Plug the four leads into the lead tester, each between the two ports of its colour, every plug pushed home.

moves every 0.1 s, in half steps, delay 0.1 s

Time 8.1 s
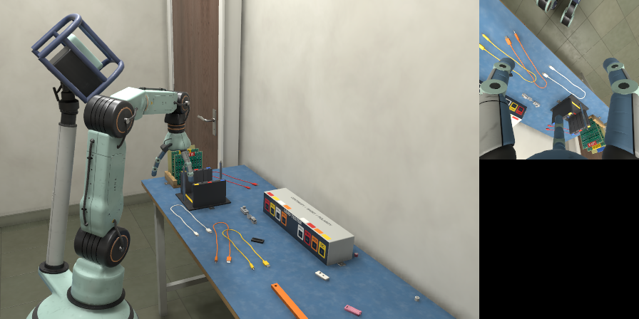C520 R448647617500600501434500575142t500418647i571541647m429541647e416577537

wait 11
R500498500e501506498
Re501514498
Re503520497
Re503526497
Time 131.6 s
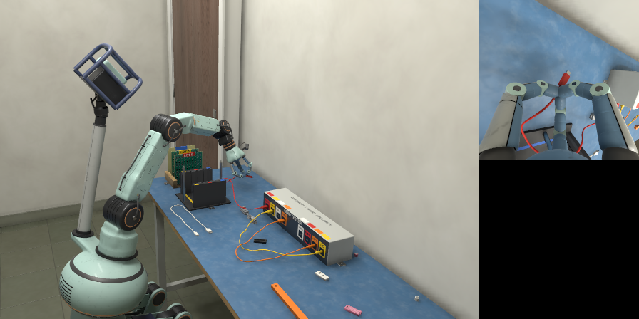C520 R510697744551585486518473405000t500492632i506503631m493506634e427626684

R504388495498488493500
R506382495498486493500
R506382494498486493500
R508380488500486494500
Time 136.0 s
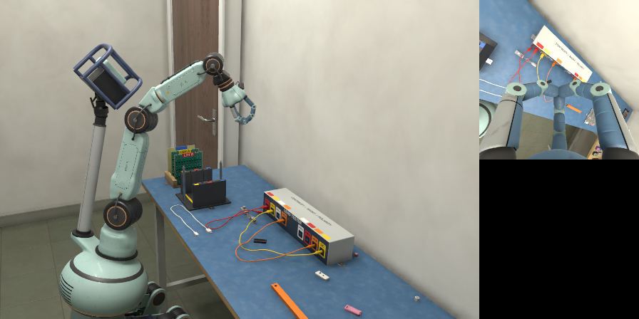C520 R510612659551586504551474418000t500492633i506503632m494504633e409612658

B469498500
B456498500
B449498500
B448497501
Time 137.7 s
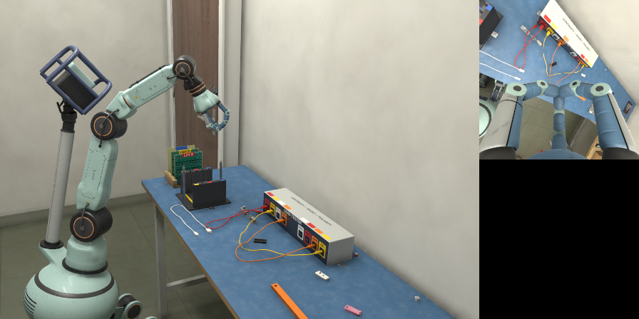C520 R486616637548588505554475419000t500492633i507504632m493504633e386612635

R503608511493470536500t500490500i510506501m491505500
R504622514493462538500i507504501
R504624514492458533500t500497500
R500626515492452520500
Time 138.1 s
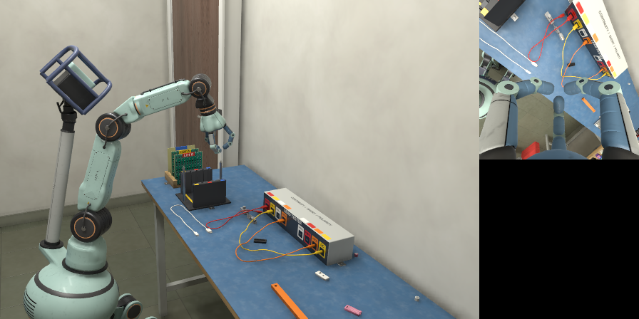C520 R486641640523597508576488436021t500481633i516509633m484508633e392613634

R500626515498452506500m500501500
R498626514507452492500
R499624510516454482500
R497622510524458476500
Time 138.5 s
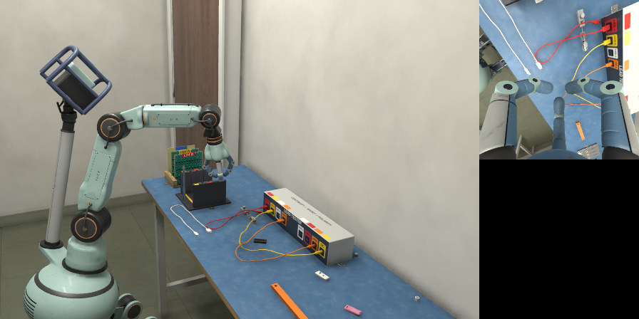C520 R486669643517597516594489468022t500481633i516510633m484509633e388612635

R497618510529464473500
R498612508528474475500
R500602508522484482500
R502582509511492491500
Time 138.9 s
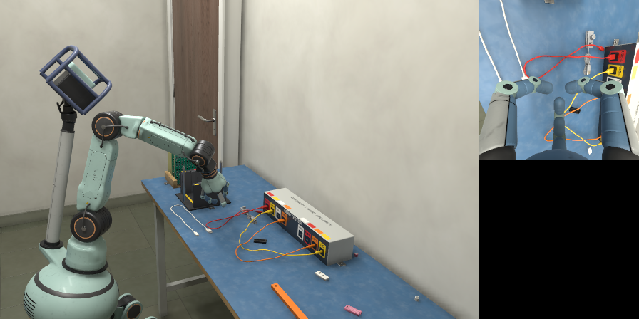C520 R485695646527588539596476487022t500481633i516510633m484510633e388612634

R500560508503498497500
R498530506
hold
R500500500
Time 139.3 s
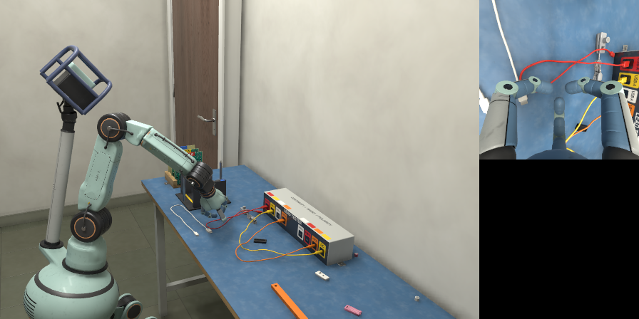C520 R485706648528586543596474488022t500481633i516510633m484510633e391613634

hold
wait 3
R509520511502500501500
R517540520
R520542525
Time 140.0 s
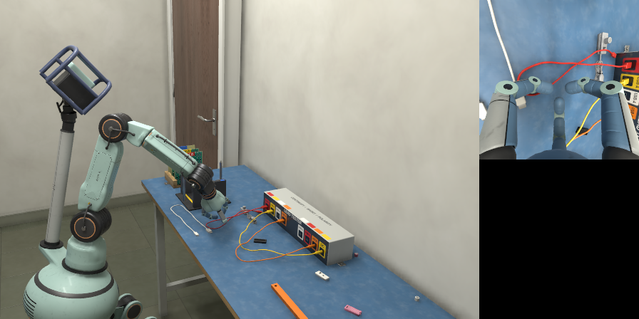C520 R487710650528586543596475488022t500481633i516510633m484510633e395614634

R516532524
R508524515
R503520503
R500516500
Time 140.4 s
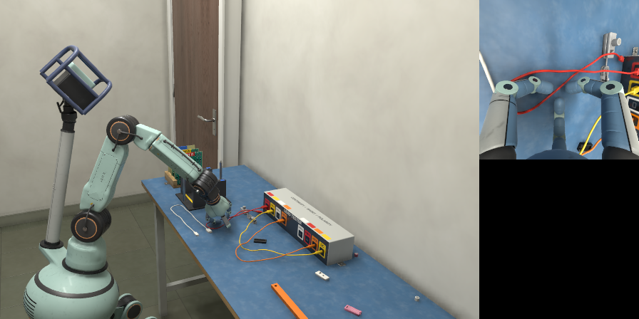C520 R489716653528586543596475488022t500481633i516510633m484510633e399615634

R500512500
hold
Rt500500501
Rm499499501
hold
Rt500504501i495497500m503496501
Rm504497500
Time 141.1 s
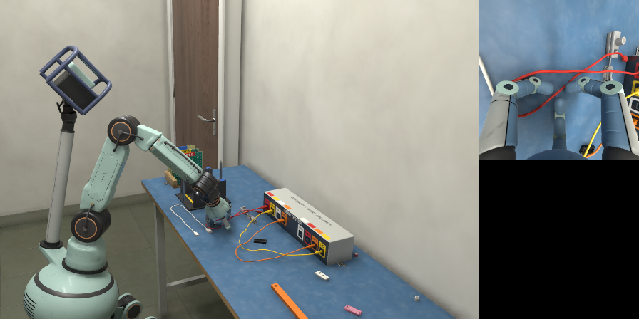C520 R489717653528586543596475488021t500482632i516510633m485510632e400616634

Rt500504500m504497500
Rt500504500i495497500m504497500
Rt500504500i495497500m504497500
Rt500504500m504497500
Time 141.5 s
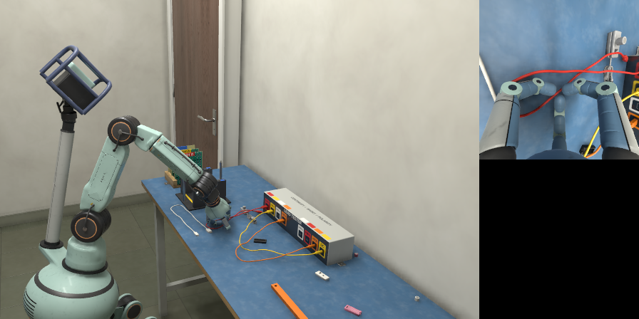C520 R489717653528586543596475488009t500488632i510506633m490507633e400616634

Rt500504500i495497499m504497500
Rt500504500i495497499m504497500
Rt500505500m504497500
Rt500505500i495497499m505496499
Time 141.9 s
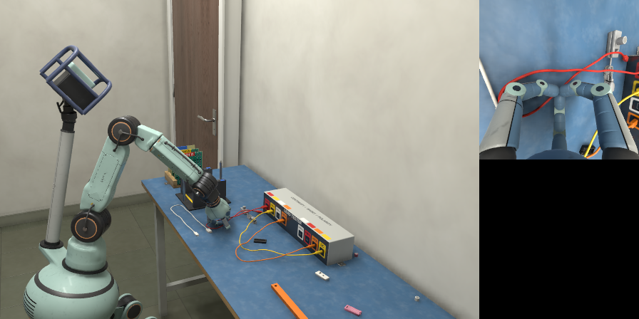C520 R489717653528586543596474488000t500492633i506503634m494505634e400616634

Rt500501499i494497499m505496499
Rt500504497i494497496m505495496
Rt500511491i486492487m514491487
Rt500517486i480489478m521487479
Rt500519485i478488475m523486476
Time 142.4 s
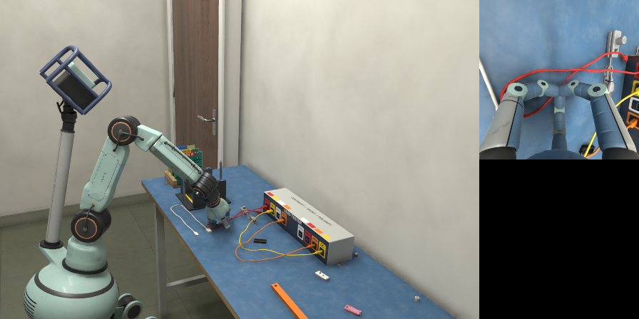C520 R489717653528586543596474488000t500493633i504503634m494505634e400616634

R499504502
hold
R500506500
hold
hold
R500508500
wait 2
Ri478487476
R500504500
R500500500
R500492500
R500480500
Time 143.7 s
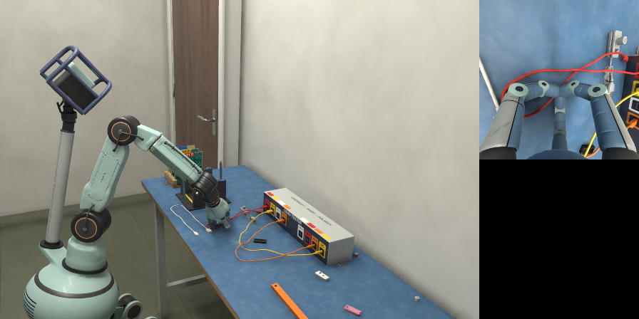C520 R489717653528586543596474488000t500494633i504503634m494505634e399615634

R500470500t500514489i482489482m519487482
R500456500t500511492i487492487m514490488
R500450500t500509494i488493490m512491490
R500468500i488493489
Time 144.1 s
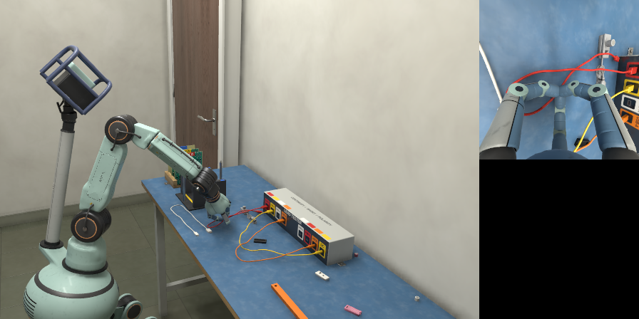C520 R489709653528586543596474488000t500493633i504503634m494505634e395614634

R502488501t500509493
hold
hold
R505476504498510501500
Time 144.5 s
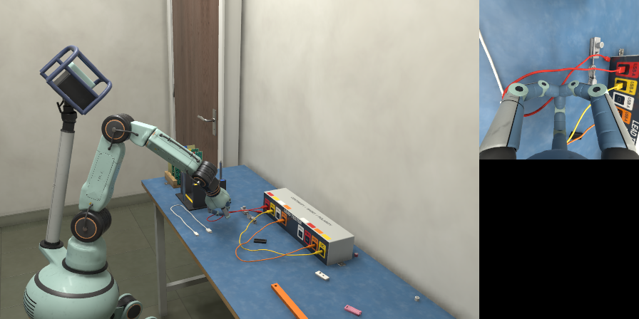C520 R489706653528586543596474488000t500493634i505503634m494505634e395614634

R512450510494522505500
R513436512494526505500
R515434513494528505500
R514432510494530506500
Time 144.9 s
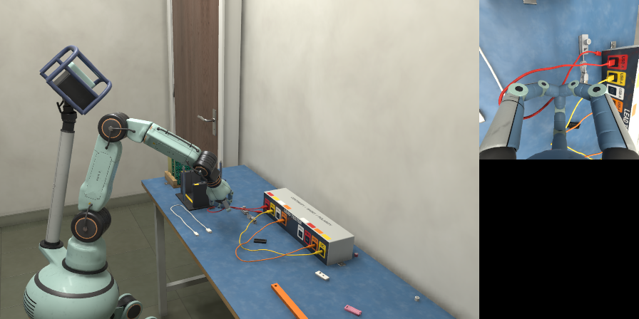C520 R492695655532588536594477474000t500493634i505503634m494505634e389612635

R512432510494530506500
R508432507494530505500
R506430506494532505500
R503430503496532507500
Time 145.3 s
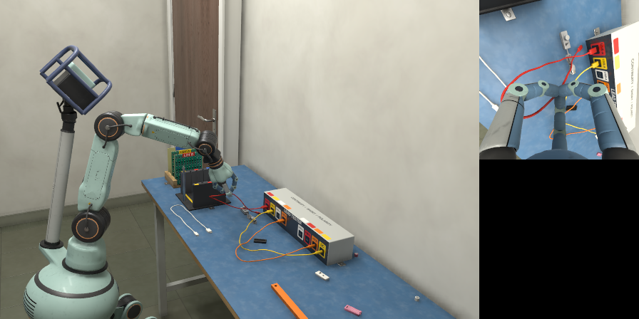C520 R494680656535591524586479454000t500493634i505503634m494505634e386612635

R500430500498532508500
R494432492498532508500
R489434488496532507500
R486442483496524505500
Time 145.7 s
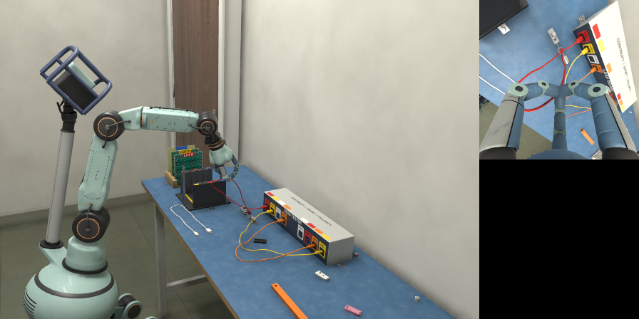C520 R493665655534593513574482435000t500493634i505503634m494505634e386612635

R485456481499514504500
R490474486
R497492497500502500500
hold
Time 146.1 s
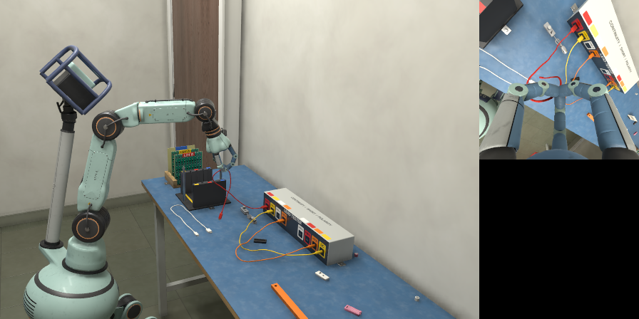C520 R491656652534594509567483428000t500493634i505503634m494505634e385611635

hold
hold
hold
hold
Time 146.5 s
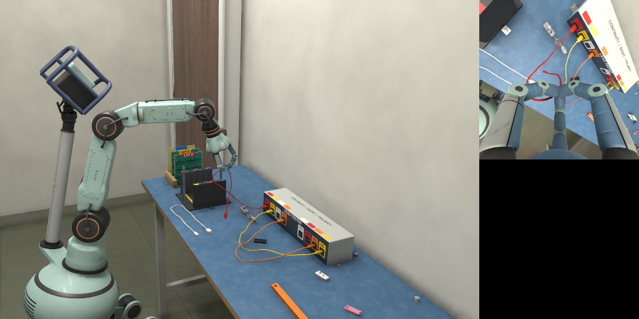C520 R491657652534594508567482428000t500493634i505503634m494505634e385611635

hold
hold
hold
hold
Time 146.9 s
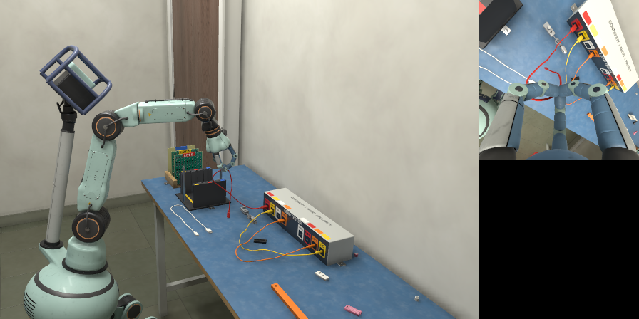C520 R491657652534594509567482428000t500493634i505503634m494505634e385611635

hold
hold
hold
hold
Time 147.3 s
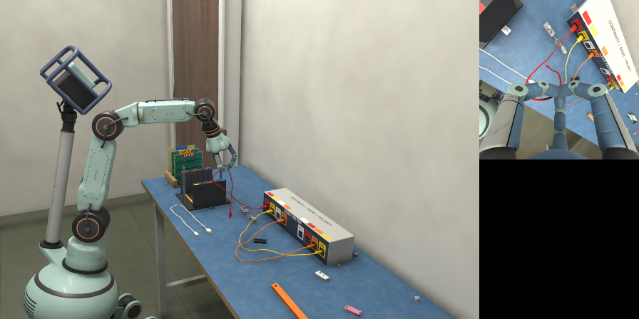C520 R491657652534594509567482428000t500493634i505503634m494505634e385611635

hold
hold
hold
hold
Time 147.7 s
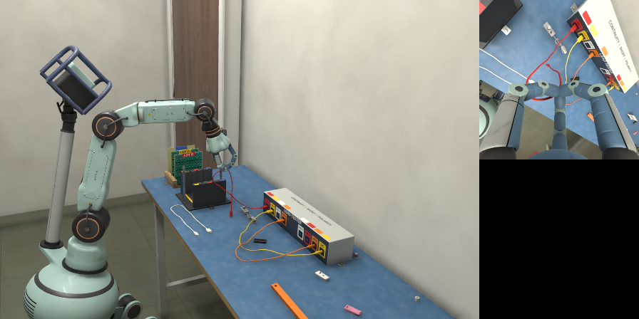C520 R491657652534594509567482428000t500493634i505503634m494505634e385611635

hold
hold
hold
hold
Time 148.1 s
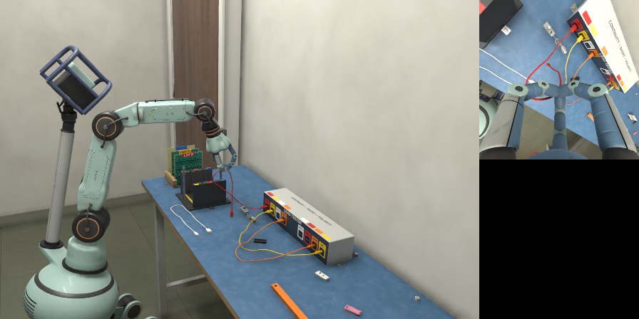C520 R491657652534594509567482428000t500493634i505503634m494505634e385611635

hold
R522510504499510504500
R541520510498520506500
R533534516500524506500
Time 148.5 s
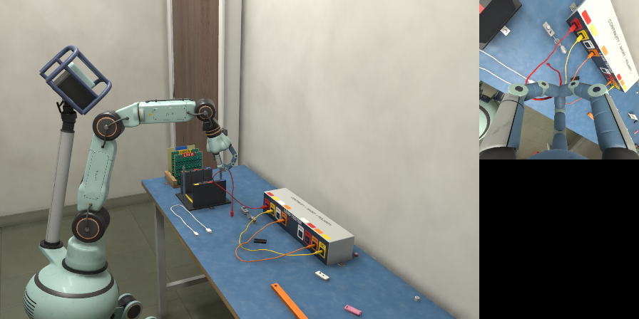C520 R494658652532594506564483425000t500493634i505503634m494505634e391613636

R509538517500524506500
R480536517500524506500
R460532515500522506500
R450528514500524506500
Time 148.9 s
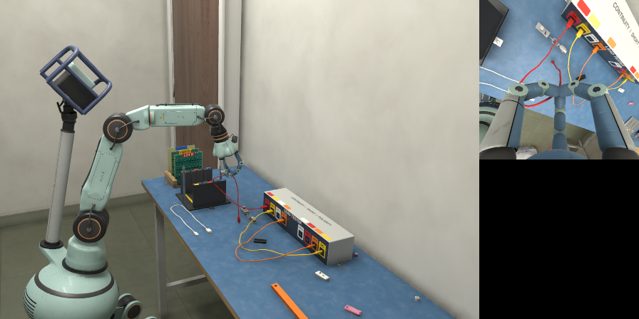C520 R494666656528596501550486414000t500493634i505503634m494505634e391613636

R448528511500526506500
R451530510500524506500
R451532510500522506500
R453534511501514504500
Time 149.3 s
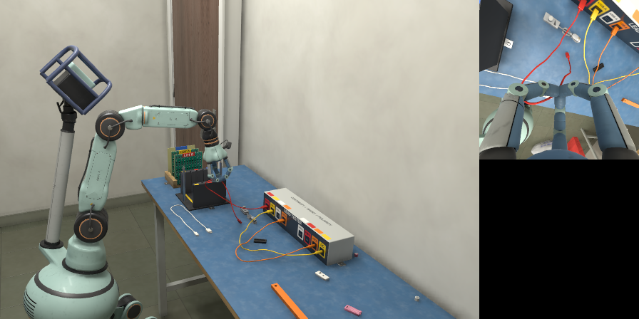C520 R482673658524597496534488407000t500493634i505503634m494505634e384611635

R455538509499508502500
R458542508499502498500
R460544509500500494500
R462548507500500494500
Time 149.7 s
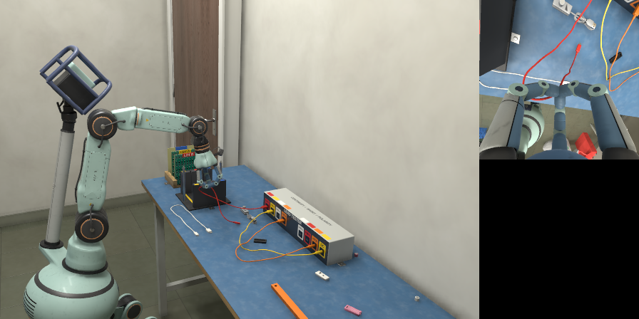C520 R473682660524597494528487405000t500493634i505503634m494505634e376610632

R467550507498500493500t500511492i486492487m514490487
R471554506498498491500t500510493i488493489m512491489
R474554505498498491500
R480554504498498493500i487493488m513491489
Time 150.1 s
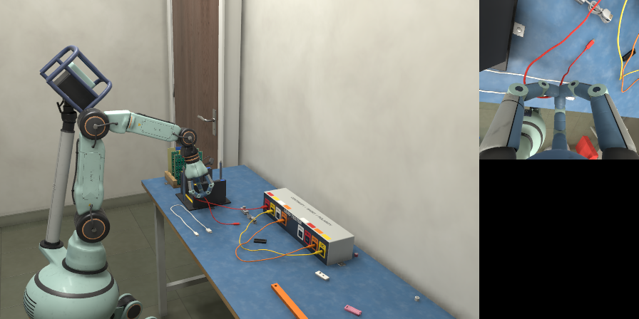C520 R466693662530595494528485405000t500493634i505503634m494505634e372609629

R484558504498498493500i488493489m512491489
R487558502500498494500
R489558501500498494500
R491554502
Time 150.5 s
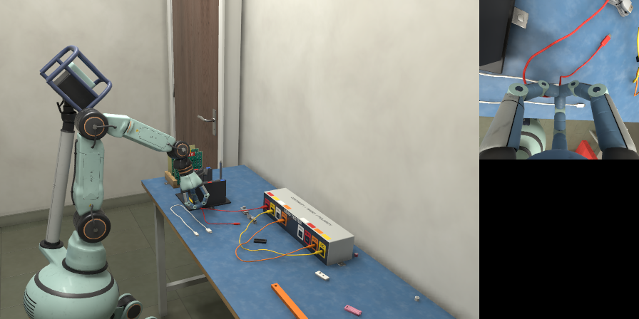C520 R462706662535593493529482406000t500493634i505503634m494505634e373609629

R493548502
R496528501
hold
hold
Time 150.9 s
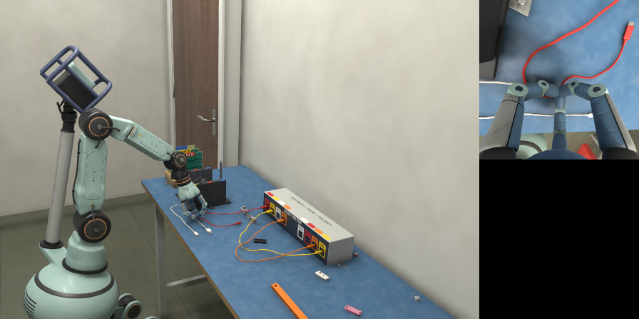C520 R461714663536593493529482406000t500493634i505503634m494505634e375609630

hold
hold
hold
hold
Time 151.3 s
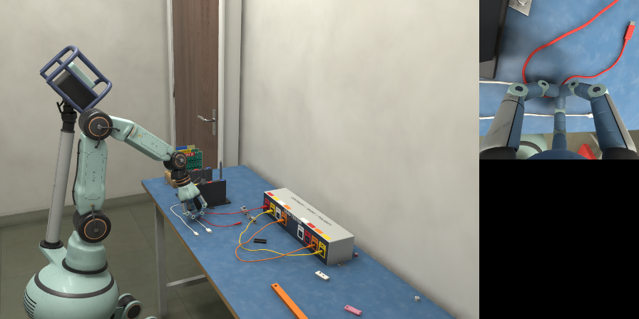C520 R461714663536593493529482406000t500493634i505503634m494505634e375609630

Rt500508494i490494490m510492491
Rt500499497i499499495m502497495
Rt500490499i509505498m492503498
Rt500487500i512507499m489505499
Rt500488500m489506500
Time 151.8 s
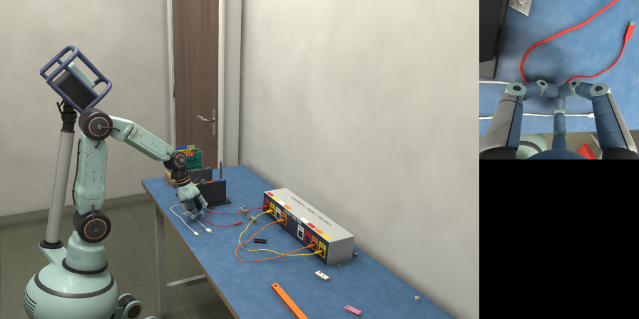C520 R461714663536593493529482406006t500488632i509504632m491506632e375609630

Rt500495500m494503501
hold
hold
hold
hold
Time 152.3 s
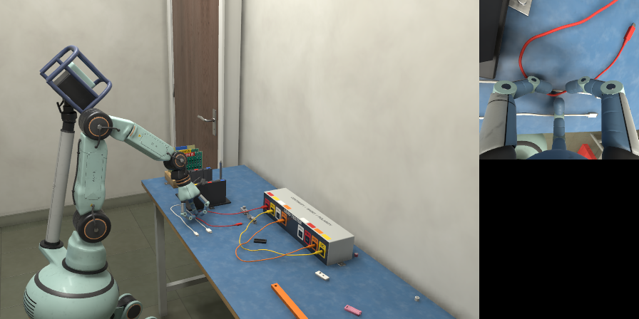C520 R461714663536593493529482406024t500480633i517510633m483510633e375609630

R500472500
R502442501
R504418499500496506500
R512410495502490515500
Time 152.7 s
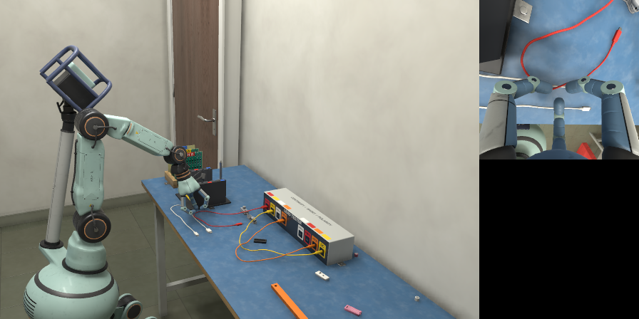C520 R461703662535594494530483406024t500480633i517510633m483510633e371609628

R538428486503480524500
R563454477501468530500
R587474470500454521500
R596484465501444502500
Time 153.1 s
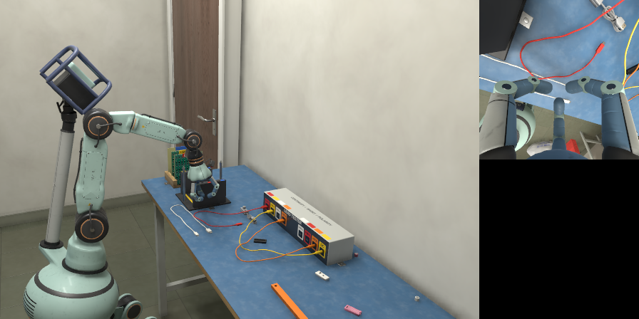C520 R474691658518598501554491416024t500480633i517510633m483510633e381611634

R590500465507446477500
R578518469513454456500
R556540475515468452500
R535558481512482460500
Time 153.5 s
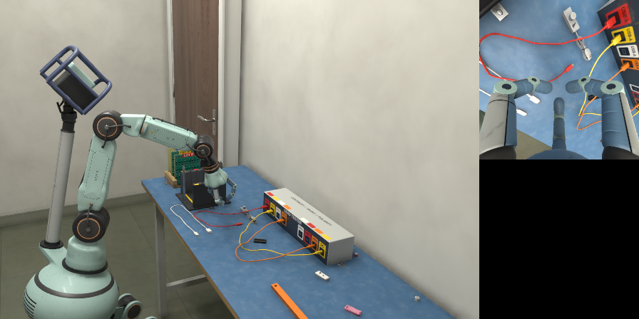C520 R491694652539591518576480438024t500480632i517510633m483510633e385611635

R521564487507492477500
R513558491
R505536497499500498500
hold
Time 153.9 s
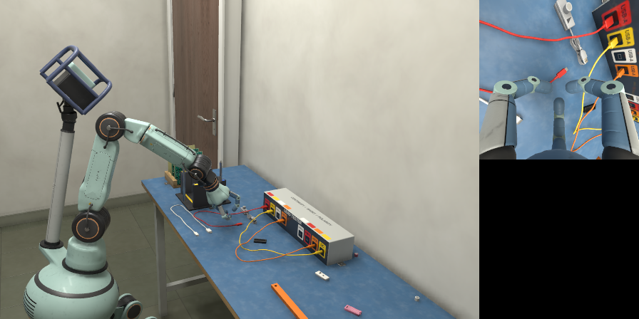C520 R495705651547586522576474440024t500480632i517510633m483510633e389612635

hold
hold
hold
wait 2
R513522504
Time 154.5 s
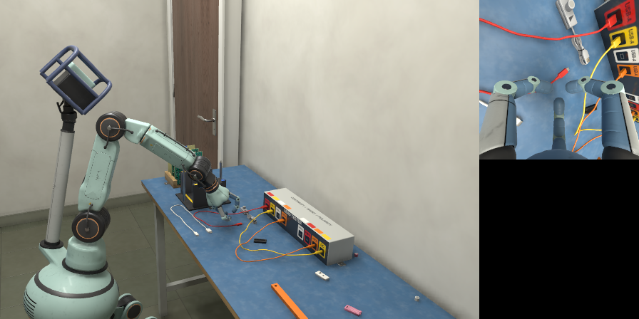C520 R495706651547586522575474440024t500480632i517510633m483510633e389612635

R525542508502498501500
R530544511
R524532509
R513524506
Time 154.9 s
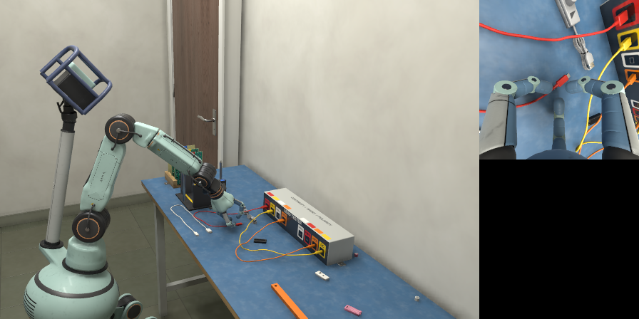C520 R500714653546586523576475440024t500480632i517510633m483510633e398615636

R506520502
R500518500
R498516499
hold
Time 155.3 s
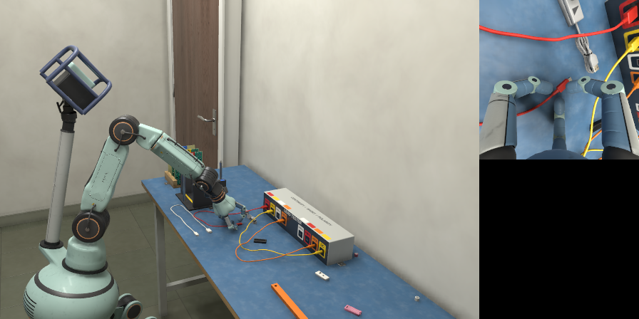C520 R501717653547585523576475440023t500481631i517510633m484511632e400616636

R500514500
Rt500498502m498499501
hold
Rt500504502i495497500m502496501
hold
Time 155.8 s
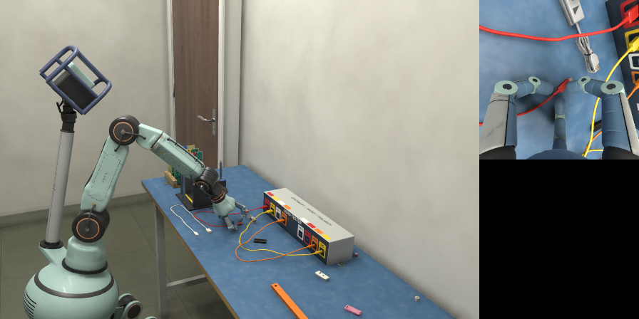C520 R501717653546586523576475440022t500481631i517510633m484511632e400616636

Rt500504501i495497500m503496501
Rt500504500i495497499m503496500
Rt500504500i495497499m503496500
Ri495497499m503496500
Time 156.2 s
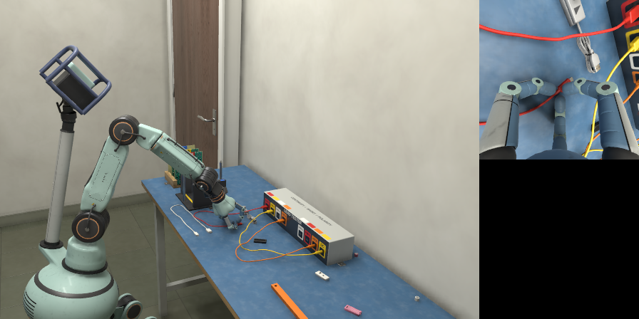C520 R501717653546586523576475440011t500487632i511506633m489508632e400616636

Rt500504501i496498500m503496501
Ri496498500m503496500
Rt500504500i500501500m503496500
Rt500502498i496498497m504496496
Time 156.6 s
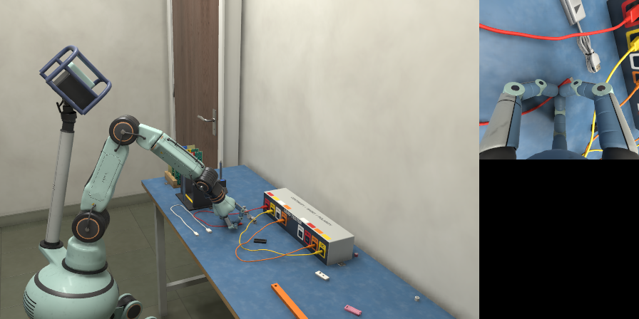C520 R501717653546586523576475440004t500490633i508504633m492506633e400616636

Rt500503497i495497496
Ri494497496m505495495
Rt500503498
Rt500504498i494497497m506495495
hold
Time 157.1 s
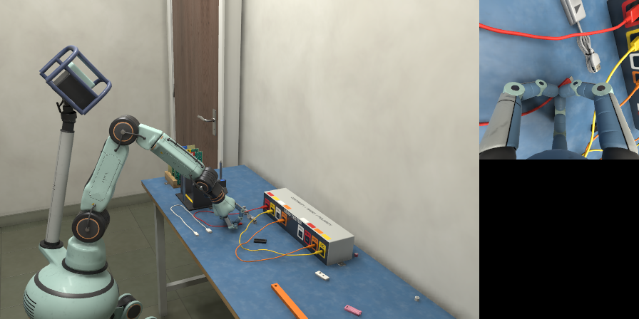C520 R501717653546586523576475440003t500490632i507504631m493506632e400616636

Rt500505497i493496496m507494494
Rt500506496i491495494m508493493
hold
Rt500507495i490494492m509492492
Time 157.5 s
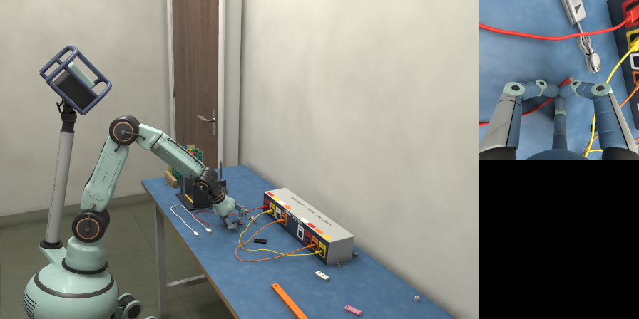C520 R501717653546586523576475440002t500490632i507504632m493506632e400616636

Rt500508495i489494492m510492491
R501506502
R501502502t500509494i488493490m511491490
R502494501i487493489m512491489
R502482501t500510493m513490489
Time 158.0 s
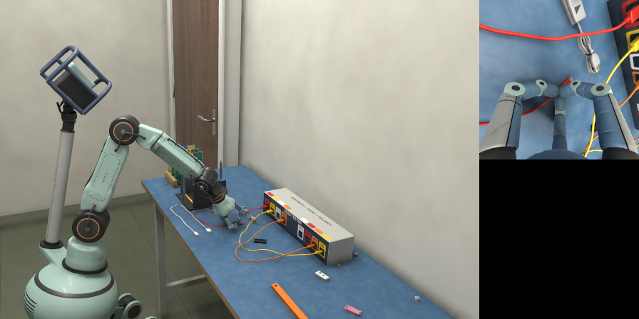C520 R501717653546586523576475440002t500491632i507504632m492506632e399616636

R500470500i486492488m514491488
R500456500t500511492i485492487m515490487
R500446500
R500448500
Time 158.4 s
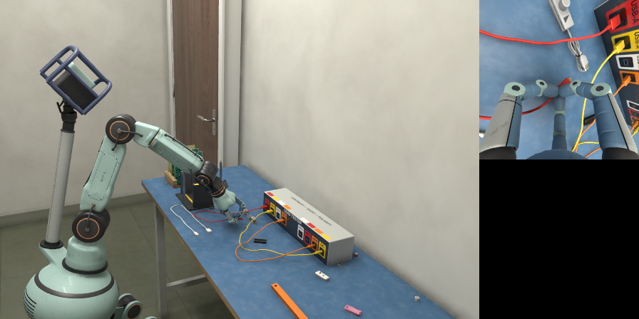C520 R501708653546586523576475440002t500491632i507503632m492506632e395614636

R500454500
R500474500
hold
hold
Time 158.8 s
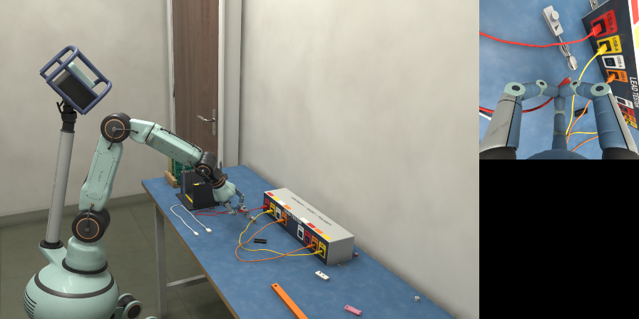C520 R501701653546586523576475440002t500491632i507503633m492506632e393613636

hold
R497474489501500498500
R497446476501500496500
R498424460504502495500
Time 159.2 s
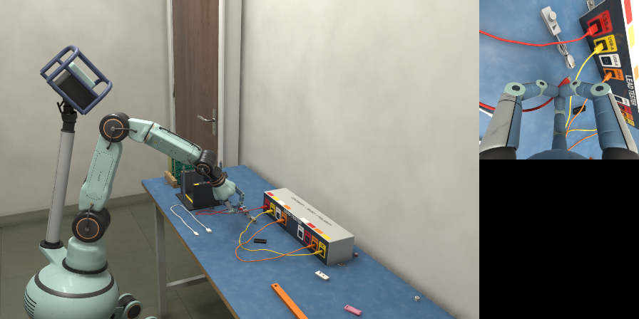C520 R501696650548585523576474440001t500491632i507503633m492506633e390613635

R504416445504502495500
R514424425503502497500
R526444408505502497500t500513491i483490484m517489484
R535466398506504495500t500514490i481489482m519488482
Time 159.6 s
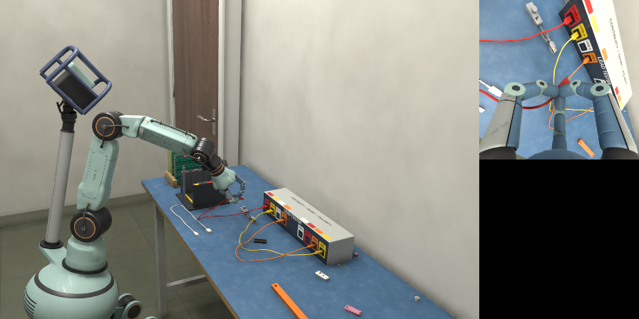C520 R504679635551582525574474438001t500491632i507503633m493506633e389612634

R539480393t500513490i482490483m518488483
R545492394501504496500t500514489i481489481m519488482
R550502396504504495500t500514490i482490483m518488483
R561518402504504495500t500514489i481489481m519488482
